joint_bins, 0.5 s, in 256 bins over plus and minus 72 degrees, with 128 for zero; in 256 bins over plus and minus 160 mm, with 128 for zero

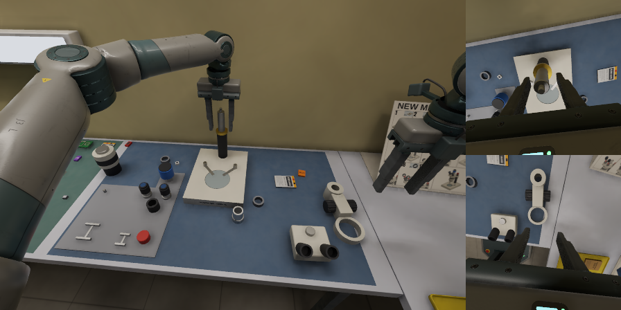R joints 122 62 -110 123 -73 89 -123, 478 -336 217, 0 1 -100, 1 -100 -1, 60. L joints 101 15 -100 62 102 -88 44, 751 102 177, 1 1 -100, -2 -100 -1, 58. Torso joints 600. Base. Camera 140 5 580, 75 7 -66, 9 -100 0

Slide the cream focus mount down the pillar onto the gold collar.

109 113 123 112 115 112 117 238 139 156 128 185 132 129 157 122 128 128 128 128
